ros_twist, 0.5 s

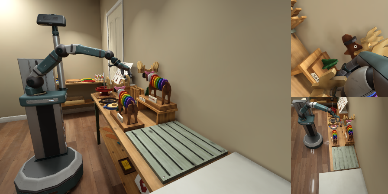R 313 696 1091, 34 11 -94, -4 99 10, 5, tips 14 36 125, 23 55 126, 6 56 125. Base. Camera 1453 331 1254, -87 41 -26, 42 91 3

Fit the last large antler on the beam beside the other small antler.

twist: {linear: {x: 0.000, y: 0.000, z: 0.000}, angular: {x: 0.00, y: 0.00, z: 0.00}}
gripper: {position: 0.016}
thumb: {thumb_x: -0.001, thumb_y: -0.023, thumb_z: 0.003}
index: {index_x: 0.001, index_y: 0.017, index_z: 0.003}
middle: {middle_x: 0.000, middle_y: 0.017, middle_z: 0.003}
cmd_vel: {linear: {x: 0.000, y: 0.000}, angular: {z: 0.000}}
